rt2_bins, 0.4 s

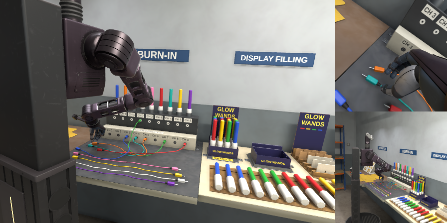R 298 194 50, -4 19 -98, 97 23 1, 20, tips 12 23 104, 20 55 105, 5 56 105, -8 34 55, -18 33 49. Base. Camera -379 -569 421, 88 43 -20, 45 -89 5

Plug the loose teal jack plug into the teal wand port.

0 125 143 106 128 128 130 191 128 128 128 128 128 128 128 128 128 128 128 128 128 128 128 128 128 128
